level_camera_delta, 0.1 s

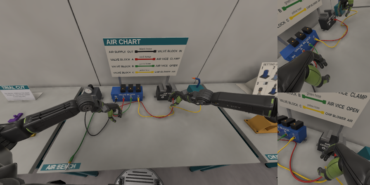R 229 510 414, -42 91 0, -3 -1 100, 28, tips 15 25 124, 24 68 125, 7 68 125, -10 40 66, -22 39 59. L -136 521 300, 20 95 -25, -50 -12 -86, 27, tips 16 -26 124, 24 -68 126, 6 -68 126, -10 -40 66, -21 -39 60. Base. Camera 629, 0 70 71, 100 0 0

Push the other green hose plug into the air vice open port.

R500500500500500500499t500500500m500501500r500500500l500500500 L495501489502518503500t500500500i500500500r500500500l500500500
